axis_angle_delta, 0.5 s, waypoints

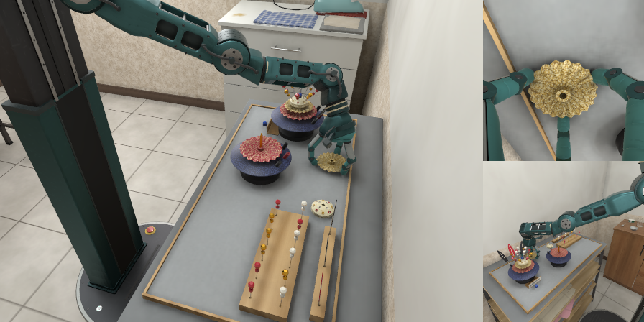R 642 164 26, 0 0 -100, -74 68 0, 81, tips 0 -49 152, 42 24 152, -42 24 152. Base. Camera 638 -674 675, -24 74 -63, 95 30 -1

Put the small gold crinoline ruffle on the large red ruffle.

position: -0.2 -0.1 1.6; rotation: -0.01 0.01 1.00 0.5; gripper: 6.6; thumb: 0.0 0.8 -0.1; index: -1.1 -0.6 -0.2; middle: 1.1 -0.6 -0.2
base: 0.0 0.0 0.0
